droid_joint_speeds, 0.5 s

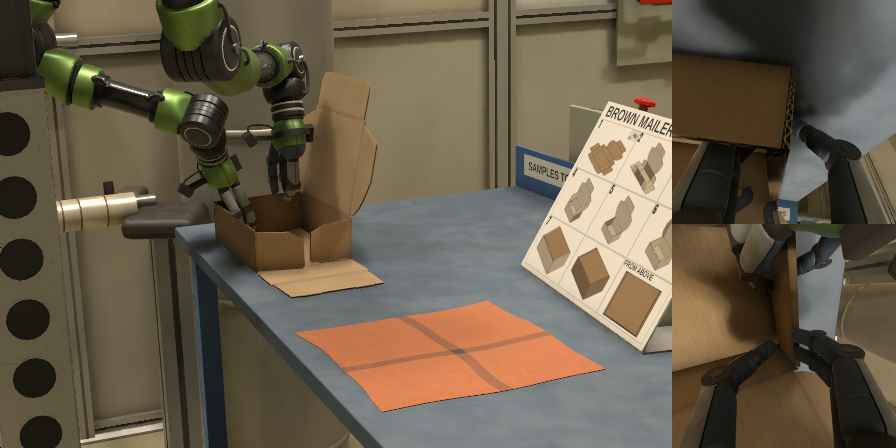R joints -52 19 67 -12 -100 -40, 386 183 87, -1 36 -93, -1 93 36, 16, tips 0 -17 145, 12 16 147, -12 16 147. L joints -25 -28 100 -42 -77 -45, 311 204 21, 34 -6 -94, 0 100 -7, 5, tips 0 11 145, 12 -11 144, -12 -11 145. Torso joints 784. Base. Camera -243 -1759 536, 34 91 -25, 93 -36 -4

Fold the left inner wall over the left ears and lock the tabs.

[0.00, -0.04, 0.21, -0.01, -0.15, -0.04, 0.90, 0.000, -0.002, 0.000, 0.000, 0.000, 0.000, 0.000, 0.002, 0.000, -0.01, -0.01, 0.02, 0.00, -0.02, 0.00, 0.93, 0.000, 0.021, 0.006, 0.000, -0.021, 0.008, 0.000, -0.019, 0.006, 0.002, 0.000, 0.000, 0.000]
